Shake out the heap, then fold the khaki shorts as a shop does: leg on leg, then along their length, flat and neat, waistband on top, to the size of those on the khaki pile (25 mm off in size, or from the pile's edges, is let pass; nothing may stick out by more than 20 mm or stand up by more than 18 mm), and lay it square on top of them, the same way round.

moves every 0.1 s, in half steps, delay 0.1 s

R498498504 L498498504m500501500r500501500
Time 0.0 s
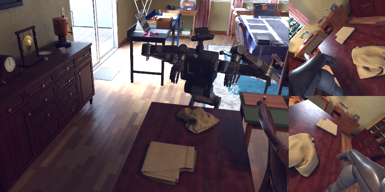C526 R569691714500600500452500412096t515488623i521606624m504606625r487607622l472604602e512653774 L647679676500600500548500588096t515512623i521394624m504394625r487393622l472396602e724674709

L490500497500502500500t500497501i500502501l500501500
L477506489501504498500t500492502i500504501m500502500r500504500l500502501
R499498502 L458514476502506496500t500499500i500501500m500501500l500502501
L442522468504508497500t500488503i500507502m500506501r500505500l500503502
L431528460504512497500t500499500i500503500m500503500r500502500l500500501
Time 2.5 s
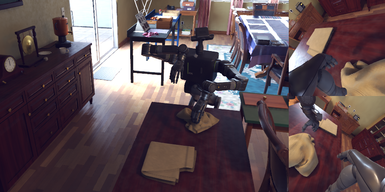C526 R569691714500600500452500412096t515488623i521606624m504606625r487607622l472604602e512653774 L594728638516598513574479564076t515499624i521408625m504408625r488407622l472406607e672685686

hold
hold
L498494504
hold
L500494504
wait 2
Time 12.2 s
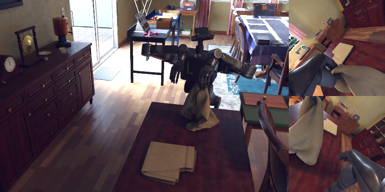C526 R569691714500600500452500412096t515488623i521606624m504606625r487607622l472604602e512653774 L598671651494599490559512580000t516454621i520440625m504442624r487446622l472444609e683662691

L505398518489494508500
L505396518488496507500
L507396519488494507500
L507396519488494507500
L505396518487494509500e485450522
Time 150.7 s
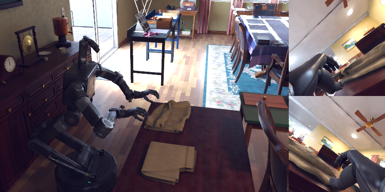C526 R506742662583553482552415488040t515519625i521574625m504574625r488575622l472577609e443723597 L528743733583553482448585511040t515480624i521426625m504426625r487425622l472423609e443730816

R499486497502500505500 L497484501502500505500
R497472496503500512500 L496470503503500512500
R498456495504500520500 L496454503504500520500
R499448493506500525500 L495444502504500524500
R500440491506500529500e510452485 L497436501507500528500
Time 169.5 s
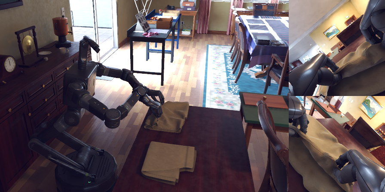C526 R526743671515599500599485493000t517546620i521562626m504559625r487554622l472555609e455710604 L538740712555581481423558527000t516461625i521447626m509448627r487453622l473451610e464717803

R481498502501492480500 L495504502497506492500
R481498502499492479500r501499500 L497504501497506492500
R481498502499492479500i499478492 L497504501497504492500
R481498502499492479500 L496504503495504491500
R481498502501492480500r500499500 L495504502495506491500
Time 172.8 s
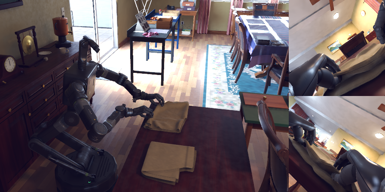C526 R516745673574567508567426507019t514529625i521562625m504563625r488563621l472565609e435727593 L538745712569564466442577528012t515467624i520440625m504439625r487440622l473439609e454729806

R502494501t501500499i500502500m500501500r500501500l500502500 L503492499t500502500i500498500m500499500r500497500l500497500
R502494501t500494500i500507500m500506500r500506500l500507500 L501492498t500507500i500493500m500494500r500493500l500493500
R499494502r500505500e507492499 L498492499t500507500i500493500m500493500r500493500l500493500
R485494499t500496500 L485494504
R468494502 L468496511m500497500
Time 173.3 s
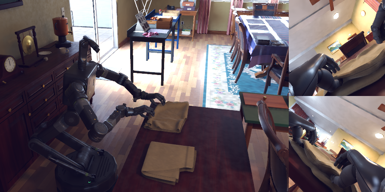C526 R517744673574567508567426507031t515524625i521570625m504569625r488570621l472572609e435726593 L538744712569564466442577528029t515475624i521431625m504431625r487431622l472429609e455728806

R450494503 L451496519
R444490502 L443492521e475492534
R452486494500502504500 L448488521502498505500
R468482489499506511500 L456484521504496511500
R484474488499508520500 L470474521508494520500
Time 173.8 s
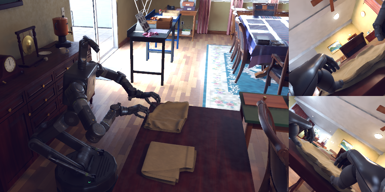C526 R506742673573568508567426507032t515523624i521570625m504570625r488571621l472573609e432727591 L527743716568565467442576528032t515477624i521430625m504430625r487429622l472427609e450727812

R493462488500512527500 L478464523512492526500
R495452487499512530500e543462507 L484452523513492528500
R495450487498512532500t500499500i500501500m500501500r500501500e548458510 L489450523514492531500i500499500m500499500r500499500l500499500
R497448488498512532500e547456514 L499446521514492531500
R500448487500512531500t500497500i500503500m500503500r500503500l501503500 L505446518512490530500t500502500i500498500m500498500r500498500l500497500
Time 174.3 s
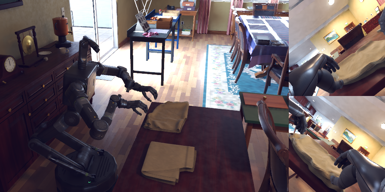C526 R503733668554584500584446499033t515523624i521571625m504571625r487571621l472573609e441718592 L521733723552582479423557530033t515477624i521429626m504429625r487429622l472427609e456711817

R505448485503512530500m500503500 L512446517510490529500t500503500i500497500m500497500r500498500l500497500
R512448479503512530500i500502500r500502500l500503500 L519448516509492531500i500498500r500498500
R521444475503510530500t500496500i500503500m500503500r500503500l500503500 L525442517509492531500t501504500i500496500m500496500r500496500l500497500
R530444470503510530500t500497500 L532442517509492531500i500498500m500498500r500498500e532440475
R536442466503510530500t500495500i500504500m500505500r500504500l500504500 L536440517509492531500t500505500i500496500m500496500r500495500l500495500e533440469
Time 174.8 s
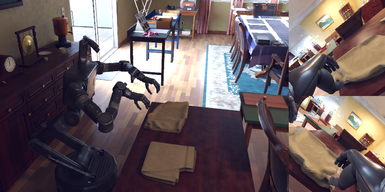C526 R506720663530595498595470490041t515519624i521575625m504575625r487575621l473577609e449708595 L526720728530595490409531527041t515481624i521425626m504425625r487425622l472423609e463696812

R542438464504510529500t500498500i500502500m500502500r500502500l500502500 L543438516509492531500t500502500i500498500m500498500r500498500l500498500
R544440464505510527500t500496500i500504500m500504500r500504500l500505500 L546440515508492528500t500505500i500495500m500496500r500495500l500496500
R545444466506510525500t500498500i500502500m500502500r500502500l500502500e524452518 L547446514508494526500t500502500i500498500m500498500r500498500l500498500
R538454472503508521500t501496500i500504500m500504500r500504500l500504500e519448511 L540456510507494521500t500504500i500496500m500496500r500496500l500496500
R528464478502506514500e511450505 L530464508506496516500
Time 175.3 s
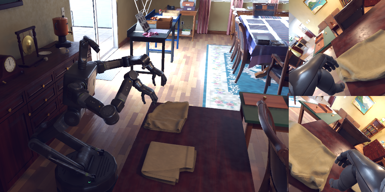C526 R516706655505600500598495481050t514514624i521579625m504580625r487580621l472582609e455695599 L536707732505600498403505523050t515486624i521420626m504420625r487420622l472418609e471684802

R512480488e505470503 L513480504
R503490495t500499500e500488500
R498498499500500500500
hold
hold
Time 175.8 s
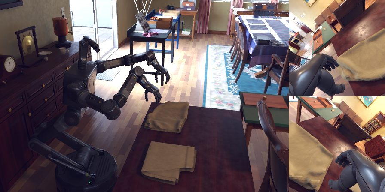C526 R519703653500600500598500479055t515512624i521582625m504582625r487582621l472585609e456691599 L539703733500600500402500522055t515488624i521418626m504418625r487418622l472415609e472682799

L500498500
hold
hold
hold
R493506497500496496500
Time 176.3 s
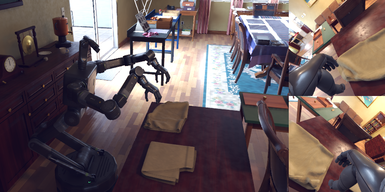C526 R519703653500600500598500479055t515512624i521582625m504582625r487582621l472585609e456691599 L539703733500600500402500522055t515488624i521418626m504418625r487418622l472415609e472682799

R487512494500490491500l500499500
R480520490502484487500
R476524491503482484500t500501500i500499500m500499500r500499500
R472532489504478482500
R470532488502476481500
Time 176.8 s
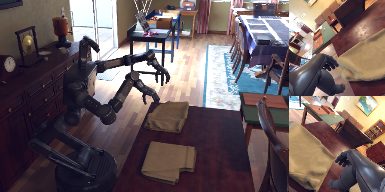C526 R515709651511599503599489492054t515512624i521581625m504581625r487582621l472584609e447698590 L539703733500600500402500522055t515488624i521418626m504418625r487418622l472415609e472682799

R469534485503476479500
R468534487503476479500t500501500i500499500l500499500
R468534487503474479500
R470534488503474479500
R471534486505474480500m500499500
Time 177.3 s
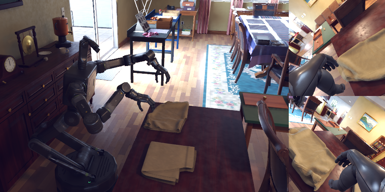C526 R508718647528596510595471513053t515513624i521580625m504581625r487581621l472583609e428704578 L539703733500600500402500522055t515488624i521418626m504418625r487418622l472415609e472682799

R471534486505476480500t500501500r500499500
R471534486503476479500
R470536488503474479500
R470534488503474479500
R470532488505476480500l500499500
